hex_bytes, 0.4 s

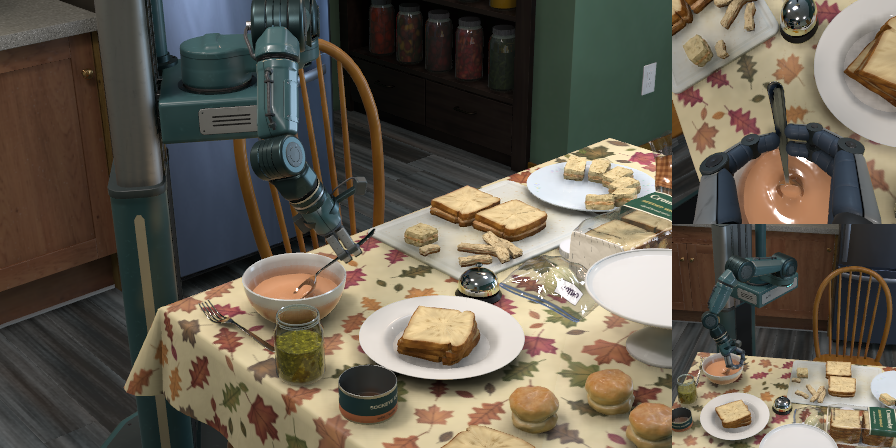R -2 813 1675, 49 84 24, 22 15 -96, 4, tips 0 -11 109, 10 7 109, -10 8 109. Camera 918, -1 41 91, 100 3 0

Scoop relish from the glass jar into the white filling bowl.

77A8088408087DB80BFFF800800800800800800800800800
